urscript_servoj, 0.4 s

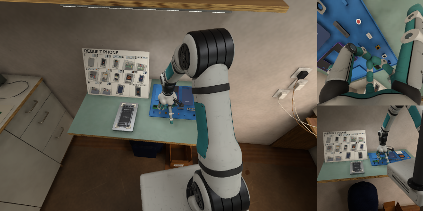R joints -3 37 109 -2 31 -70, 576 24 40, 5 -2 -100, 27 96 0, 5, tips 0 -10 132, 106 -35 135, 7 8 133, -7 9 133, -106 -35 135. Torso joints 818. Base. Camera 16 173 817, 60 -10 -80, -17 -99 0
servoj([-0.0544, 0.6431, 1.9001, -0.0338, 0.5492, -1.2164])
rq_move(247)
set_thumb([0.000, -0.010, 0.132])
set_index([0.106, -0.035, 0.135])
set_middle([0.007, 0.008, 0.133])
set_ring([-0.007, 0.009, 0.133])
set_little([-0.106, -0.035, 0.135])
set_torso([0.818])
set_base([0.000, 0.000, 0.0000])

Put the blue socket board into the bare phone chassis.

servoj([-0.2310, 0.6041, 1.9284, -0.0280, 0.5768, -1.0359])
rq_move(251)
set_thumb([0.000, -0.009, 0.131])
set_index([0.106, -0.034, 0.135])
set_middle([0.006, 0.007, 0.132])
set_ring([-0.006, 0.008, 0.131])
set_little([-0.106, -0.034, 0.135])
set_base([0.000, 0.000, 0.0004])
